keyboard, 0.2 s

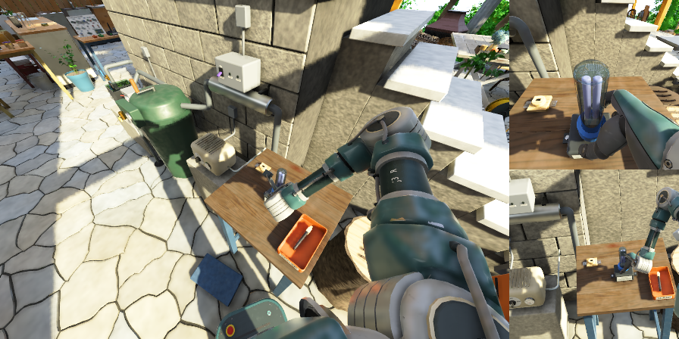R 103 608 410, -28 83 49, 88 1 48, 73, tips 15 3 124, 24 91 126, 6 90 126, -10 41 66, -21 39 59. Base. Camera 688, 0 75 66, 100 0 0

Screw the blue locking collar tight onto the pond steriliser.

> x9 thumb 0 2 0 index 0 -4 0 middle 0 -3 0
